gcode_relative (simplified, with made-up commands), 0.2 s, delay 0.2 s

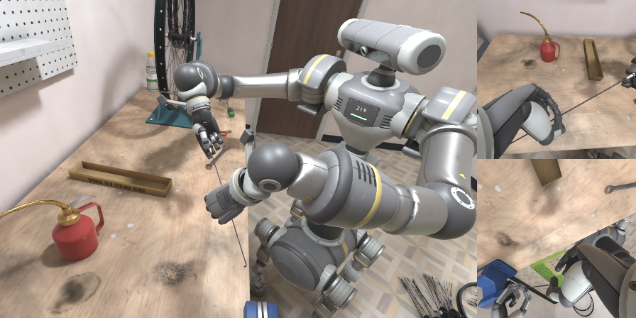R 598 -174 1088, 36 90 -25, -40 -9 -91, 5, tips 14 27 91, 15 52 92, 5 36 62, -8 34 56, -18 33 50. L 644 -54 1045, -59 -32 -74, -79 42 45, 0, tips 15 -33 91, 17 -43 92, 5 -37 57, -8 -34 51, -18 -34 47. Camera 938 215 1413, -64 -55 -54, -71 69 13

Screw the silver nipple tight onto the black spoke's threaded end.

T1 G91 G1 X0.9 Y0.2 Z-0.7 A-9.9 B-20.5 C8.0 S4.6
T2 G91 G1 X0.0 Y-0.1 Z0.0
